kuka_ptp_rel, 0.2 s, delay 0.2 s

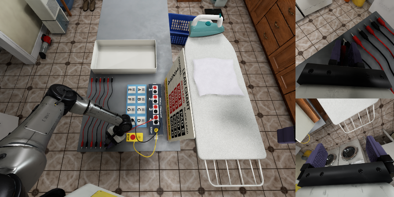R joints -13 116 11 131 108 -71 43, 355 -375 476, 0 0 -100, 0 -100 0, 94. L joints 50 31 -120 91 88 -87 41, 179 245 30, -74 40 -54, 47 88 0, 21. Torso joints 626. Head 17 69. Camera 213 17 849, 34 11 -93, 30 -96 0

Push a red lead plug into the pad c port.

L: PTP_REL {A1 -0.06, A2 -0.04, A3 -0.01, A4 -0.10, A5 0.05, A6 -0.07, A7 -0.08}
L: GRIP(0.0)
